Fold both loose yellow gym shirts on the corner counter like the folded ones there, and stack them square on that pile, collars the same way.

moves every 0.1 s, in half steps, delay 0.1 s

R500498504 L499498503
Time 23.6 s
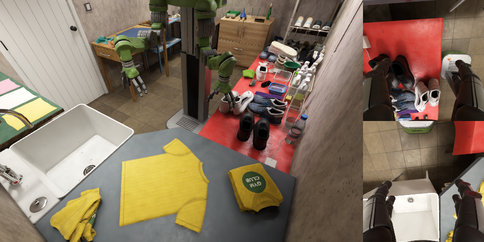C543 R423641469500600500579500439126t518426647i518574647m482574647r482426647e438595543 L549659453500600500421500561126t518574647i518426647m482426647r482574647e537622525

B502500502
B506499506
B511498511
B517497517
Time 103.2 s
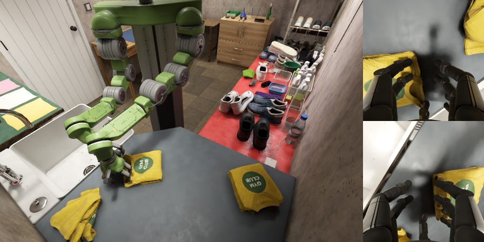C543 R409679375530595505595470506047t519469647i518531647m482531646r482469646e403635447 L421681350501600500400501498047t519531647i518468647m482469647r482531647e464609414

R505482507500526511500t500499500 L504480499500524500500
R508476510502528510500t500498500i500502500m500502500 L505472496500524500500t500501500m500498500r500502500
R511470511501526508500 L505464496500526500500t500501500
R511466513501526508500r500499500 L506460493501526502500t500502500
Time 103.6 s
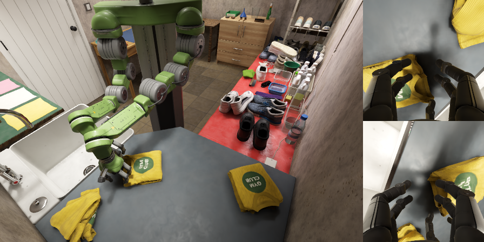C543 R410675377524597501597476489050t519467647i518533647m482533646r482467646e404635450 L421677349501600500401501515050t519532647i518467647m482467647r482533647e464607414

R514462514500526511500 L508458493500524500500m500499500
R516462513501524508500 L508460493500522500500e502484493
R510476509501514504500 L506474498500514500500e502492495
R504492505501504502500 L504490500500506500500e501496497
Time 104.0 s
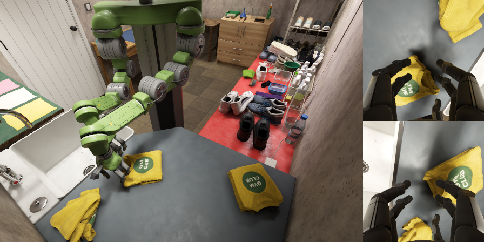C543 R412667379517598497594483471051t519467647i518533646m482533646r482467646e406633453 L422668347501600500405500532051t519534647i518467647m482467647r482533647e464603412

L503498503e500498500
R503498501500500500500 Le500498500
hold
hold
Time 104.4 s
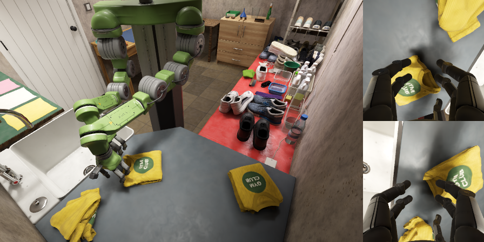C543 R413667379517598498594483471051t519467647i518533646m482533646r482467646e406632453 L422668347501600500406501533051t519534647i518467647m482467647r482533647e464603412

hold
hold
hold
L503498503
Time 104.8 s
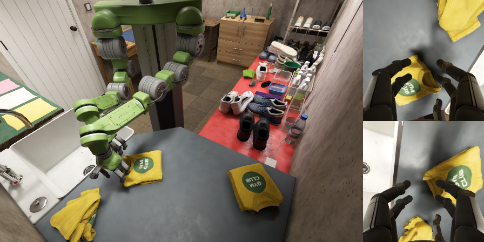C543 R413667379517598497594483471051t519467647i518533646m482533646r482467646e406632453 L422668347501600500406501533051t519534647i518467647m482467647r482533647e464603412

hold
hold
R520498507500514500500 L519498504503514501500
R539500513501528502500e511512517 L535498501503528503500
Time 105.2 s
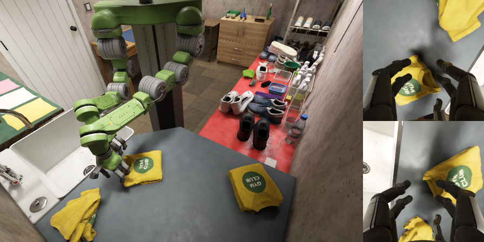C543 R413667379517598497594483469051t519467647i518533646m482533646r482467646e406632453 L423668347501600501406500534051t519534647i518467647m482467647r482533647e464603412

R547500516499534503500e514510520 L542500499504532505500
R546500514499536503500e511512517 L540500499504532505500e513506495
R544502513500534500500e510512513 L536500499505532502500
R539502513500534500500 L533500498505532502500
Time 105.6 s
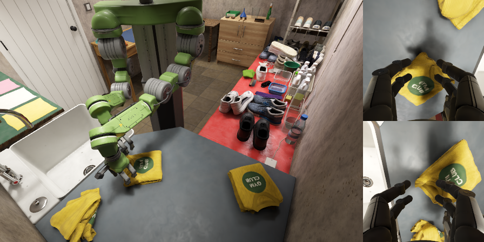C543 R424668382514599492581484444051t519467647i518533646m482533646r482467646e409636458 L432669347498600505419496558051t519534647i518467647m482467647r482533647e470606412

R536502510500534500500 L532502498503532503500
R534504510500534500500 L530502499503534503500
R534504510501534502500e507510508 L530504501506534504500
R532504511499534503500 L529504502506532504500
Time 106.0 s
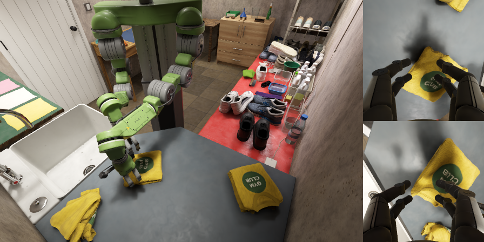C543 R430669384512599489567484427051t519467647i518533646m482533646r482467646e410638459 L437669346498600508434493574051t519534647i518467647m482467647r482533647e473607411

R530506510498534501500 L526506501503532503500
R527508509500534500500 L524506501503532503500
R524508508500534500500 L522506502505532502500
R524508506500532500500 L520508501505532502500
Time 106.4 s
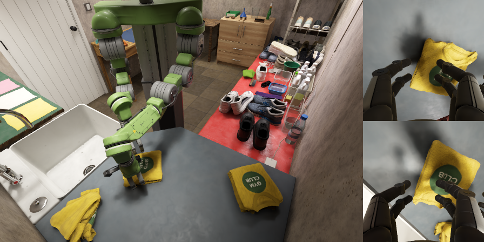C543 R437671385507599486543485411051t519467647i518533646m482533646r482467646e412642461 L443671346498599513457488589051t519534647i518467647m482467647r482533647e476608409

R521514505500528500500 L520516501503526503500
R519522505500522500500 L518522502501520504500
R515530505500518500500 L517532504501518504500
R513536506500516500500 L512534504501516504500
